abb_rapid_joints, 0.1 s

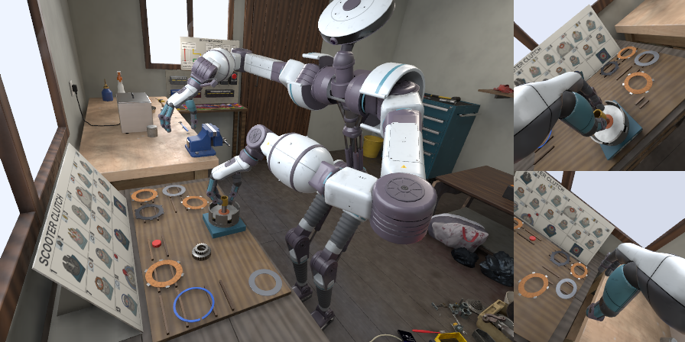R joints 145 82 -122 129 -115 63 -126, 600 -367 286, 0 1 -100, 100 0 0, 86, tips 22 5 153, 30 111 155, 6 112 154. L joints 91 41 -86 129 38 -77 70, 568 -10 130, -3 -3 -100, -93 36 2, 17, tips 21 -40 153, 30 -77 155, 5 -77 154. Torso joints 484. Base. Camera 953 734 647, -51 -74 -44, -84 53 8
T_ROB_R: MoveAbsJ [145.1,81.9,-122.2,129.1,-115.3,62.7,-126.0], vmax, fine, tool0;
T_ROB_R: g_MoveTo 86.0;
T_ROB_R: Set_thumb [21.7,4.9,153.3];
T_ROB_R: Set_index [29.9,110.9,154.8];
T_ROB_R: Set_middle [5.8,111.7,154.4];
T_ROB_L: MoveAbsJ [90.9,40.7,-86.2,128.8,38.0,-76.6,70.4], vmax, fine, tool0;
T_ROB_L: g_MoveTo 16.8;
T_ROB_L: Set_thumb [21.4,-40.0,153.0];
T_ROB_L: Set_index [30.1,-77.1,154.7];
T_ROB_L: Set_middle [5.4,-77.2,153.6];
Set_torso [483.6];
Set_base [0.0,0.0,0.0];

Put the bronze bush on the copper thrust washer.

T_ROB_R: g_MoveTo 86.2;
T_ROB_R: Set_thumb [21.8,4.9,153.2];
T_ROB_R: Set_index [29.9,110.6,154.7];
T_ROB_R: Set_middle [5.8,112.0,154.3];
T_ROB_L: MoveAbsJ [90.3,40.6,-86.5,128.6,37.3,-76.4,70.5], vmax, fine, tool0;
T_ROB_L: g_MoveTo 2.2;
T_ROB_L: Set_thumb [22.4,-49.8,150.6];
T_ROB_L: Set_index [29.7,-69.3,152.5];
T_ROB_L: Set_middle [5.5,-75.0,152.8];
Set_base [0.0,-0.1,0.0];
